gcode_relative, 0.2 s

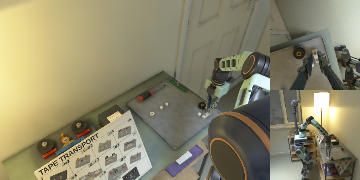R 371 -460 61, 0 0 -100, -100 6 0, 19. Base. Camera -60 420 1056, 55 -46 -70, -65 -76 0

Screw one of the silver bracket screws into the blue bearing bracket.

G91 G1 X0.1 Y0.4 Z-2.0
